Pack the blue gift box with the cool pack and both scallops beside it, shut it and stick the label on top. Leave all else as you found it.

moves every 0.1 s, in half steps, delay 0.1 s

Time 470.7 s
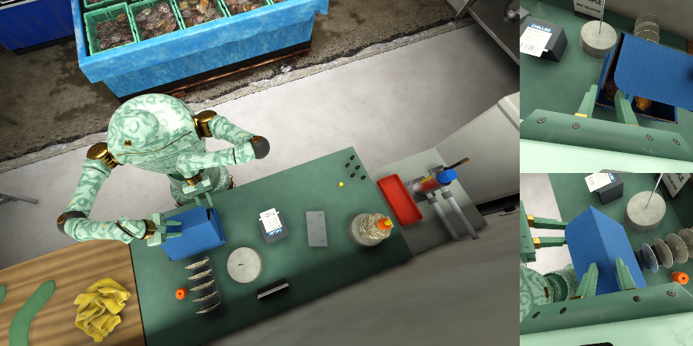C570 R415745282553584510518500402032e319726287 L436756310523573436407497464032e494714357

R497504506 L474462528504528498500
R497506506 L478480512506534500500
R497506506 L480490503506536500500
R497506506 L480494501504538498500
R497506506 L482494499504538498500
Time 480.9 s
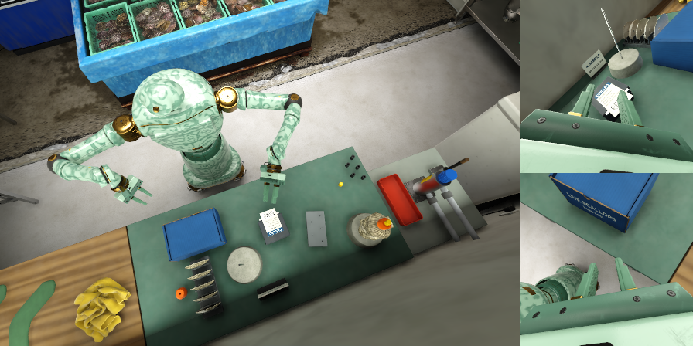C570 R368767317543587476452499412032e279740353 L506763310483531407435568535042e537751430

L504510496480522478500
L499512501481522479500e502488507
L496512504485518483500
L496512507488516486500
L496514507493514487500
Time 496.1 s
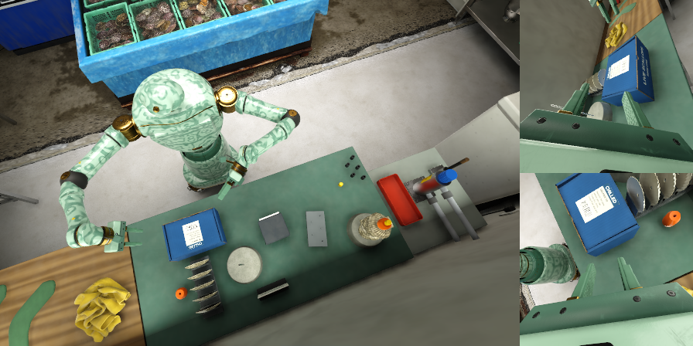C570 R371757275550587503506499400040e305733331 L452753315442531425485587548060e533751408

done
